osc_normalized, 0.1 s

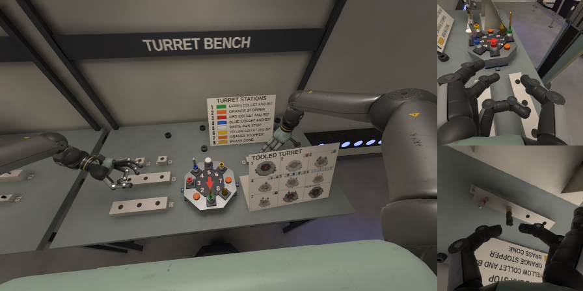R 611 -369 120, -2 4 -100, -51 86 4, 26, tips 0 -22 128, 23 102 129, 0 22 130, -23 103 129. L 446 329 198, -22 -86 -47, -97 26 -1, 36, tips 0 28 145, 23 -51 147, 0 -26 146, -23 22 97. Base. Head -5 50. Camera 132 -6 753, 64 -6 -77, -9 -100 0

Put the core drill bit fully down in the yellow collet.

[-0.003, -0.002, -0.057, 0.000, 0.000, 0.000, 0.62, 0.000, 0.000, 0.000, 0.000, 0.000, 0.000, 0.000, 0.000, 0.000, 0.000, 0.000, 0.000, 0.000, 0.000, 0.000, 0.000, 0.000, 0.000, 0.43, 0.000, 0.000, 0.000, 0.000, 0.000, 0.000, 0.000, 0.000, 0.000, 0.000, 0.000, 0.000, 0.000, 0.000, 0.000, 0.000, 0.000]
